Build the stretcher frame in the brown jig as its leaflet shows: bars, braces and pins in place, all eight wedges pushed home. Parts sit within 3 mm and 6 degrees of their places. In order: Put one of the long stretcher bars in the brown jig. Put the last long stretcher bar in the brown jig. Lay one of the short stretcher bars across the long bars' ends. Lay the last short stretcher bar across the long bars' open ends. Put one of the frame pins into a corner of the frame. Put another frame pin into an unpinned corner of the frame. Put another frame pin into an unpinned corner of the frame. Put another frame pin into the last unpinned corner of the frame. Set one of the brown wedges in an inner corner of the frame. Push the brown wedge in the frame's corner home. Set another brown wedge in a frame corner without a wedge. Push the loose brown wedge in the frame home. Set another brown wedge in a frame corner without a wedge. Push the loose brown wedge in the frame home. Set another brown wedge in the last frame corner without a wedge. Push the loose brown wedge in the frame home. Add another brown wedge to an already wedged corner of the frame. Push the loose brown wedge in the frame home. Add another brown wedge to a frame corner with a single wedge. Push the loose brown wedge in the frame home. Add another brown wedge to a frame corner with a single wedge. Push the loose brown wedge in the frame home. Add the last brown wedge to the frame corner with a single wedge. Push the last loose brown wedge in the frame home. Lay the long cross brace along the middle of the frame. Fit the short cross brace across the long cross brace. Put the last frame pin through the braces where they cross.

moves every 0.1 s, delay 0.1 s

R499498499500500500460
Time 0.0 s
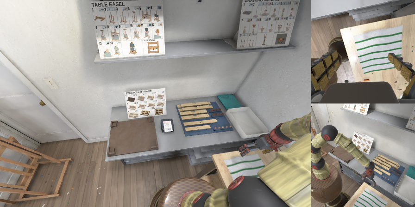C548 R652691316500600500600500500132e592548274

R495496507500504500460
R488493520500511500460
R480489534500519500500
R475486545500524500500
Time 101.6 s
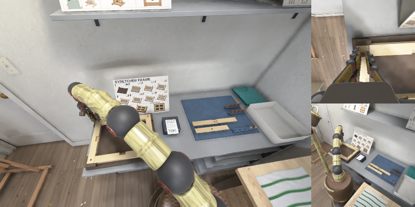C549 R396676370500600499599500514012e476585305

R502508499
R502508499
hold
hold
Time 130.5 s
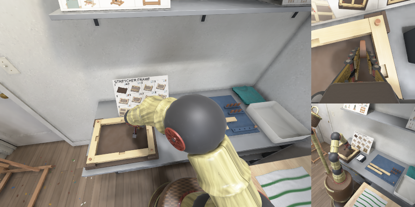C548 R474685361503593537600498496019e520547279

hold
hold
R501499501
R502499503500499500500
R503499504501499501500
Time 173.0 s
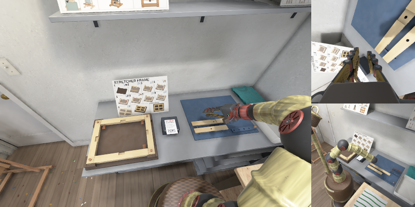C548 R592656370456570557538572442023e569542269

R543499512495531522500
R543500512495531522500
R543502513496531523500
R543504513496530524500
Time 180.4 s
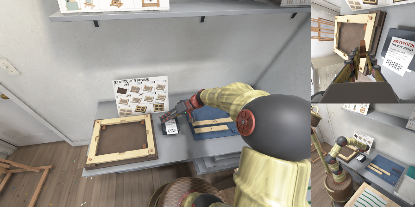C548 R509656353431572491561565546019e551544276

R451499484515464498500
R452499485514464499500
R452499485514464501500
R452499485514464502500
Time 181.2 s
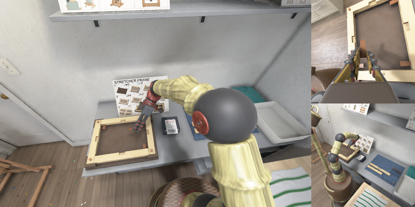C548 R470657342457582462483534592019e535547284

R452508485511464505500
R451511484510464505500
R450513484510464505500
R449516485509464505500
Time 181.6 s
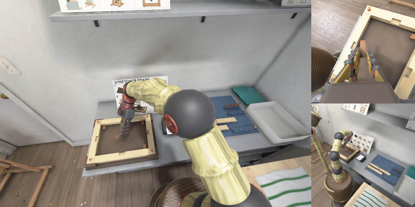C548 R448662335476587457434518573019e520552289

R449518485508464505500
R449522485508464506500
R450524485508465506500
R461526487506472505500
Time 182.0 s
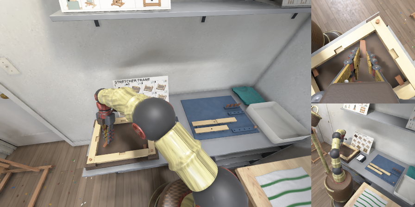C548 R423673328496591460402505521019e497565292

R474529491504482504500
R488527496502491504500
R498522499
R502512500
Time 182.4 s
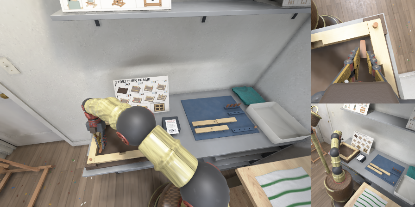C548 R416685326499593463400501503019e489573293

hold
hold
hold
hold
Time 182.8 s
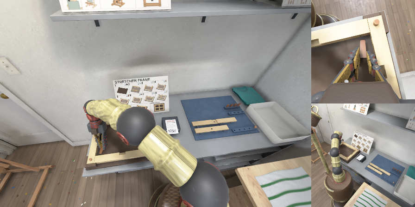C548 R416686326499593463400500504019e489573293

R502498499
R503498499
hold
hold
hold
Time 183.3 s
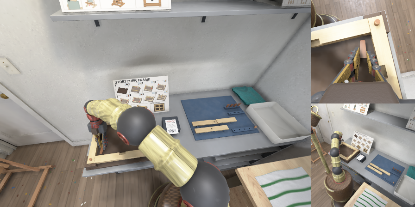C548 R416686326499593463400500504019e489573293

R501499498
R500499496500499500500
R499499494499498500500
R499499494
R500499494
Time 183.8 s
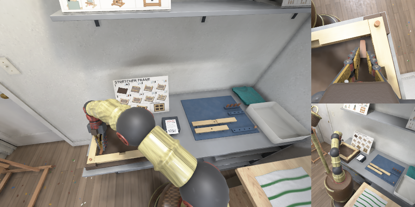C548 R416686325500593462400500502019e489573293

R501499493
R501499493
R501499494
R500499494
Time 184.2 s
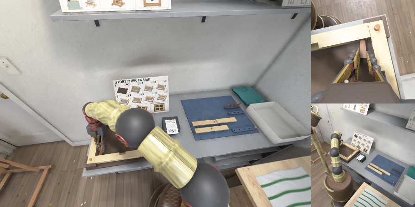C548 R415687323500592462400500502019e489573292

R500499493
R501498493
R502498495
hold
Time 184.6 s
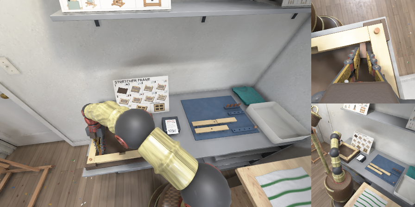C548 R415687320500592462400500502019e489572291

hold
R501498499500499500510
R501498499500499500507
hold
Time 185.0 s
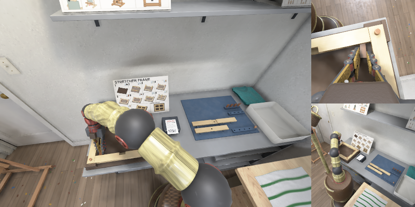C548 R415687320500592462400500502019e489572291

R501498499
hold
hold
hold
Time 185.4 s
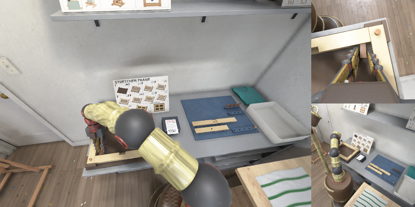C548 R415687320500592462400500501026e489572291

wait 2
R502498504502500500500
R503499510504499500500
R502499511509498501500
R501500508516496501500
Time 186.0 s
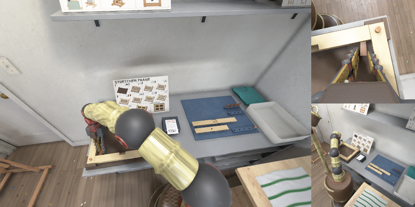C548 R416687323500594466400500500026e489571290

R502499504519494501500
R503499502518494501500
R506499502515493501500
R509500500512492501500
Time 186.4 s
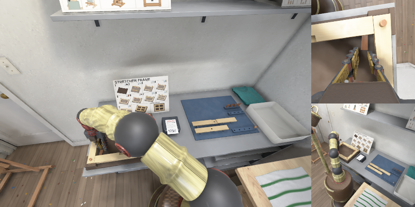C548 R416688326501599488400500494026e492567283

R509499496508494501500
R506498491
R502497491
R499497492
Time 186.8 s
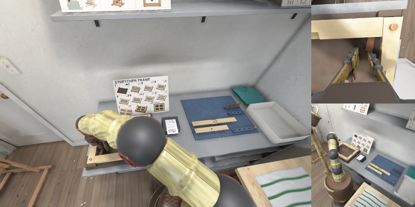C548 R419688324500600500401500485026e495563278

R497497493
R496497494
R498498495
hold
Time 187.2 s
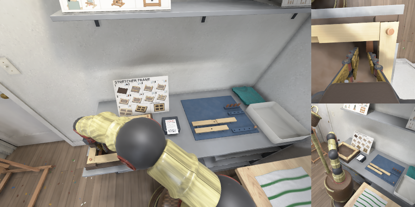C548 R418688322500600500401500486026e495563277

R501498496
hold
R501498497500499500497
R502491500
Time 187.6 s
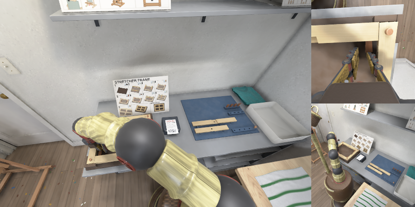C548 R417688322500600501401500485026e494563276

R503481504
R504471506499501500500
R506465505499504500500
R519466507497513500500
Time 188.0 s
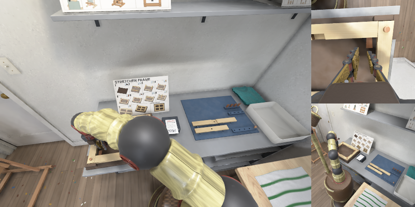C548 R419677324500600500401500487023e498558276

R536471510495524501500
R549475514494532502500
R554477516493537502500
R555480516493539502500
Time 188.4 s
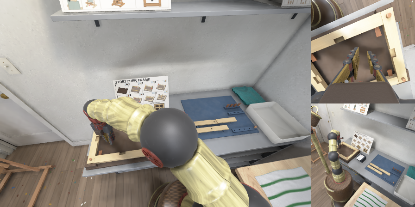C548 R434668329495600493403497525023e509552275

R554483516493539502500
R553485516493538502500
R553486516493538502500
R553488515492538501500
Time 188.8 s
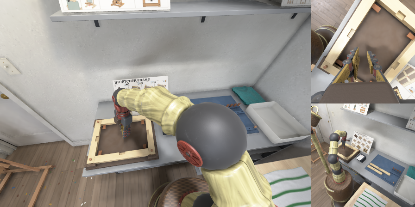C548 R460660337483598488439499579023e528545272

R552489515492538501500
R551491516492538502500
R551493516492538502500
R551495515491538502500
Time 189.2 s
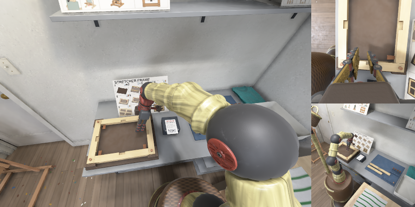C548 R481657344472595488491510599023e538542268

R550497515491538502500
R550498515491538502500
R550499515491537503500
R550498515491537504500
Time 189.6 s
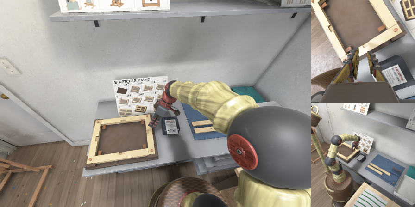C548 R503656351461592494545525586023e545541266

R550498515490537504500
R551499516490537505500
R551500516491537506500
R552499516491537507500
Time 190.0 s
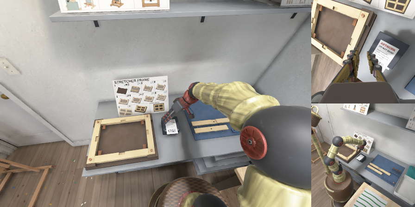C548 R522656358453588503577539551023e549541267

R552498516491537507500
R553499517490537508500
R554499517491537509500
R555499518491536510500
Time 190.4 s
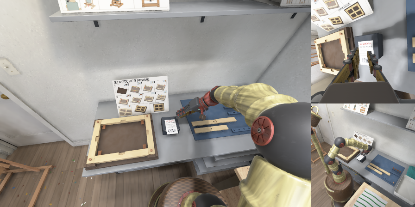C548 R544656365447583519584554497023e555541269

R556499518491536511500
R557499519492536512500
R558499519492535513500
R560499519493535515500
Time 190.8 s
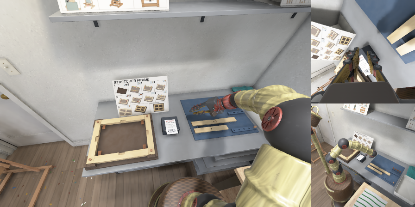C548 R572656374447576539552565444023e566543274

R562499520494535515500
R562499520494534516500
R562498521494533517500
R562500521495532518500
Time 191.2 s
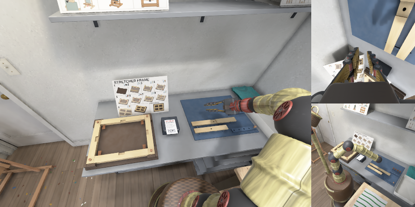C548 R599656383453568557500564423023e577547279

R562502521496532518500
R561506520496530518500
R560508520497529519500
R560511520498528520500
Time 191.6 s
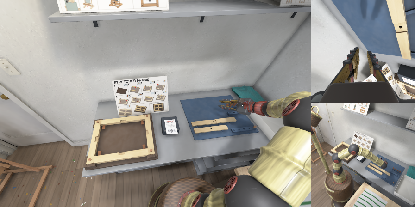C548 R626658392463560571449551431023e591554285

R560514520498526520500
R559517520499525520500
R557520520500524521500
R557523519501522521500
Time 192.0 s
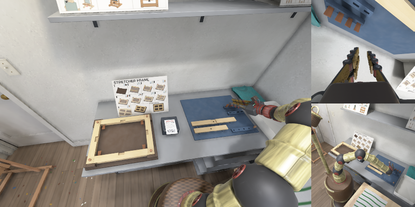C548 R649665400472553580418530451023e602563290

R556524518503521520500
R552526517505519517500
R546526516507517514500
R531525511506512509500
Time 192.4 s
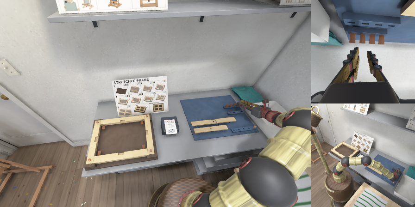C548 R673676407482543589403505478023e617580296

R512524505503506503500
R501515502
R497505501501501499500
R498499500
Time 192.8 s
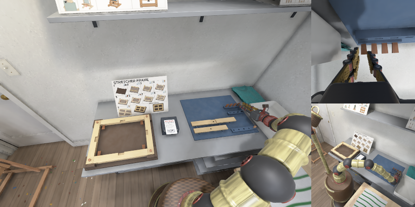C549 R679685409486538592401500486023e623591298

hold
hold
hold
R498498499
R496498499
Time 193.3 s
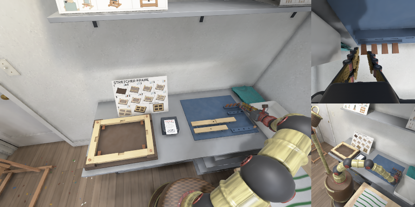C548 R679685410487538592401500486023e623591299

hold
hold
hold
R499500504
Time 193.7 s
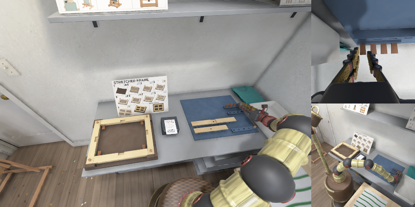C548 R678685410487538592401500486023e623591299

R498502509
R497503511
R498502509
R499500504
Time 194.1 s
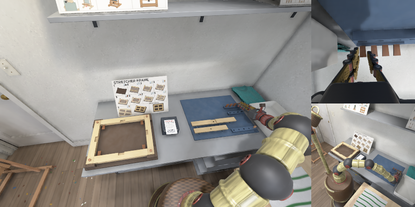C549 R678687414487538592401500486023e623594301

hold
hold
hold
hold
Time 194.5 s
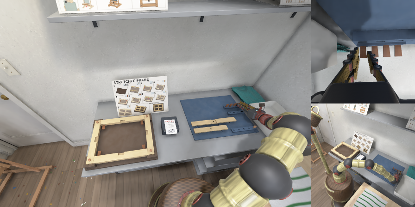C548 R678687414487538592401500486023e623594301

hold
hold
hold
R499497499500500500477
hold
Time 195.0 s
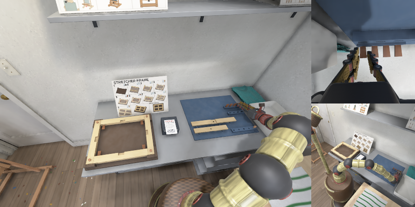C549 R678687414487538592401500486023e623594301

hold
hold
hold
hold
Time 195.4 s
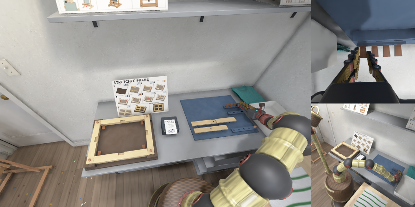C549 R678687414487538592401500486020e623594301

hold
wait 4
R500498498
hold
hold
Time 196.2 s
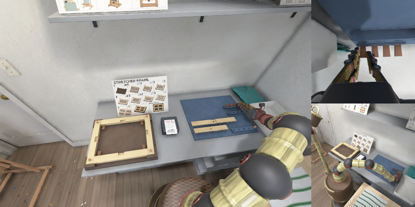C549 R678687414487538592401500486019e623594301

R499484499
R499469499
R497460499
R492462498499499500500
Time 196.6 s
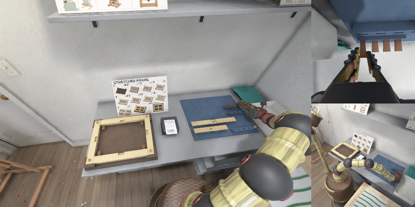C549 R678681414487538592401500486019e621590300

R480465496497496500500
R467468493495493501500
R453473489492491501500
R443477487491489501500
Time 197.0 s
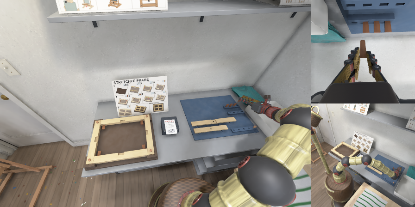C549 R670667412483541589402499481019e615577297

R439481486490487501500
R437484486489486501500
R438487486488486500500
R437489485488486499500
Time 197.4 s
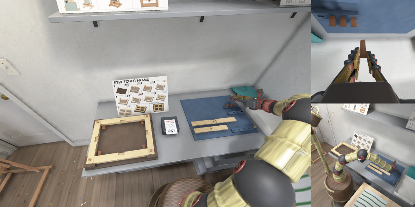C548 R645659407469553579406495466019e603563294

R436491485488486498500
R436494485488486497500
R436497485488485497500
R436498485487485496500
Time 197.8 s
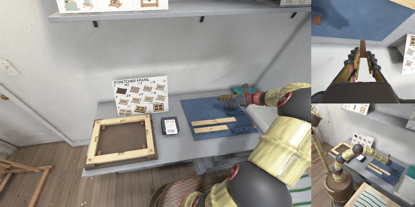C548 R619656401457567561414491450019e590553292

R436499485487484495500
R436499484488484494500
R436499484489484494500
R436499484489483493500
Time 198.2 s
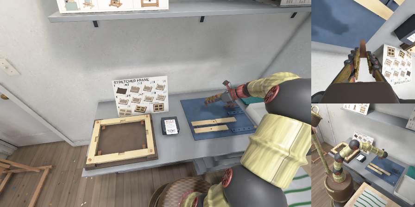C549 R592656394452579538426486434019e578547292

R437498485490482491500
R437499485491482490500
R437499484492482489500
R437499485493482488500
